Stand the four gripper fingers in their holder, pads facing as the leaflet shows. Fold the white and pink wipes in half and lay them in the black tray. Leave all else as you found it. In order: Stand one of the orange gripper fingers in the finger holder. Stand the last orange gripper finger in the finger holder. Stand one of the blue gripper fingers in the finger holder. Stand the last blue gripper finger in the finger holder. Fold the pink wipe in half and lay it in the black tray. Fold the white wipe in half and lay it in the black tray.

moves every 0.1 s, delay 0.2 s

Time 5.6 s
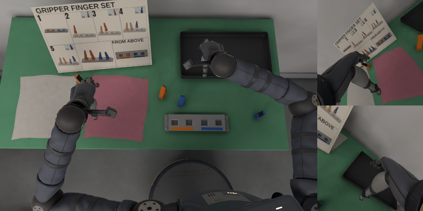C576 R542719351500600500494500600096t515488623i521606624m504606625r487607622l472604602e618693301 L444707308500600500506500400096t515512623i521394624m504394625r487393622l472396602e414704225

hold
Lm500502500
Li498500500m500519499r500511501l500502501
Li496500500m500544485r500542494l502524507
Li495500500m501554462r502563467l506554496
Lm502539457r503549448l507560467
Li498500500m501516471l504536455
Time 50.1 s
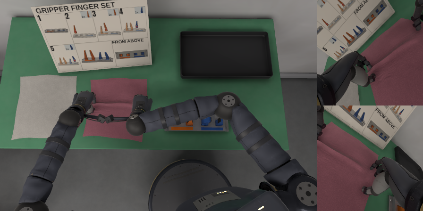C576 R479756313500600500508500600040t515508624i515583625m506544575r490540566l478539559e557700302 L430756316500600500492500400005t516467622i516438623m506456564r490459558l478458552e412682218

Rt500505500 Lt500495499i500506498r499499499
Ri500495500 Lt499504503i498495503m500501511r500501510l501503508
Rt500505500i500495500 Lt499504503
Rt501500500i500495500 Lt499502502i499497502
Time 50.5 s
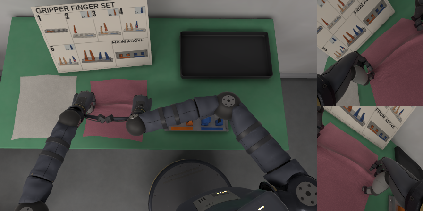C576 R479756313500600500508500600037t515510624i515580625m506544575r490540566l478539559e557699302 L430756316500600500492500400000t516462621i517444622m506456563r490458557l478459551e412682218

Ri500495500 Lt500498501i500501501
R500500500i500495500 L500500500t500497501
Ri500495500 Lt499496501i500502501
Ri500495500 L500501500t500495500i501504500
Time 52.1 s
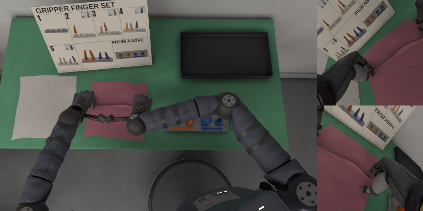C576 R479755313500600500508500600028t516511624i515563627m506544575r490540566l478539559e557699302 L430755316500600500492500400000t515459625i516444626m506456568r491460561l480461555e412682218

Rt500505500i501495498 Lm500500497r499499497
Rt500511500i502491497m500500498l500501499 Ll500499499
Rt500516498i502487495m500500497r500500497l501500497 Lm500499498l500499499
Rt500517498i502487495m500500497l501501497 Lr500499499l500499499
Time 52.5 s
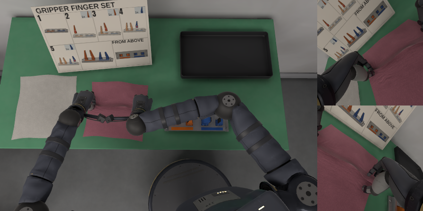C576 R479756313500600500508500600021t516513624i516555625m506544575r490540566l478539559e557699302 L430755316500600500492500400000t515459625i516445626m507456564r490459558l479460552e412682218

Rt501514498i502490497m500500497r500500497
Ri501494499m500500497r500500497l501500498 Lr500498499l500499499
Rt501507499i501494499m500500497r500500497l500500498
Rt501508498i501493497m500500497r500500497l500500498
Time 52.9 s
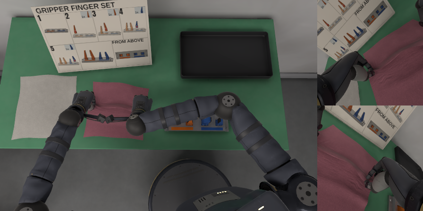C576 R479756313500600500508500600000t516529623i519543622m506544570r490540562l479540556e557699302 L430755316500600500492500400000t516459625i516445626m507455563r490458556l478459551e412682218

Rt500508498i501492496m500500497r500500497l500500498
Rt500510498m500500497l500501498
Rm500500497r499501498l500501498
Rm500500497
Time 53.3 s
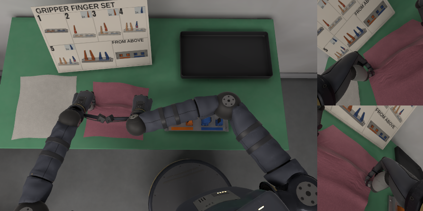C576 R479756313500600500508500600000t515531623i518541622m506544566r491540559l479540553e557699302 L430755316500600500492500400000t516459625i516445626m507455563r490457556l478458550e412682218

Rt502511497m500501498r500501499l500501499
Rt501509498i501494497r500501499 Lt501486495i502515495
R500499500t501507499i501495498l500501499 L499502499t501487495i502514495
R500497500t501506499i500496498r500502499 L499500499t501488496i502512496
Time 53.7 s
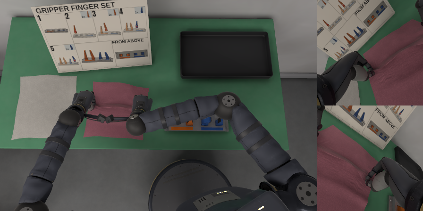C576 R479756313500600500508500600000t515532623i519542622m506545563r490541557l478541551e557699302 L430755316500600500492500400000t515459625i516445626m507455563r490457556l478458550e412682218

R500494500t501505499 L499497499t501489496
R500490500i500497499 L500492499i502511496
R500483500t501505499 L501484500
R500478500 L501478500t501490497i502510497
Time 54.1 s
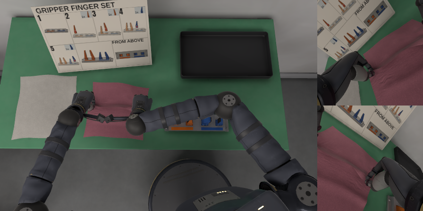C576 R479753313500600500508500600000t514532624i518542623m506545563r490543556l478542551e557698302 L429754316500600500492500400000t515459625i516445626m507455563r490457556l478458550e412682217

R500475500t501504499 L500475500t500490497l500500501
R501476500l500500501 L500476500
R500480500i500501500m500500501r499500501 L500479501m500500501r500500501
R500486500t501502500i500502501 L500486500
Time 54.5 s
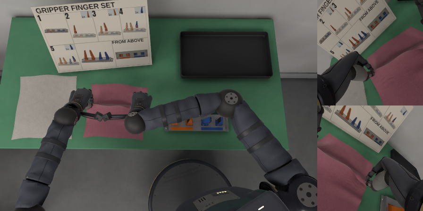C576 R479743312500600500508500600000t514532624i518543623m506545563r490543556l478542551e557694303 L430744316500600500492500400000t516460625i517445626m507455563r490457556l478458551e412679215

R500494500t501500500i500503501m500499502r500499502l501499501 L500493500
Rt501500500m500499503r500499502l501499502
Rt501503499i500497499r500499502l501499502
Rm500500501r500500501l500500501 Li501509497
